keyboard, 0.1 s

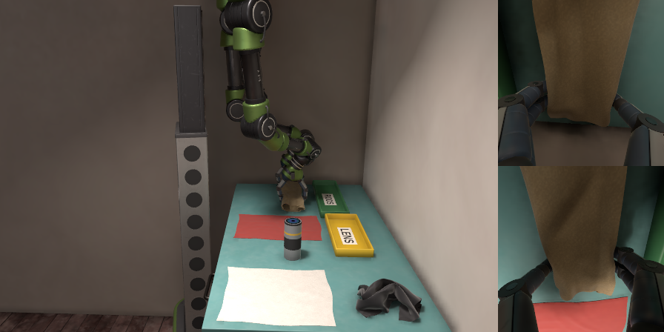R 184 661 1725, 1 100 0, 100 -1 -5, 71, tips 0 -44 145, 12 43 146, -12 45 146. L 192 662 1916, 1 100 0, -100 1 5, 73, tips 0 46 145, 12 -44 146, -12 -45 147. Base. Camera 1491, 0 28 96, 100 1 0

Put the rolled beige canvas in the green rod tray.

R> r2 x15 L> r1 x15
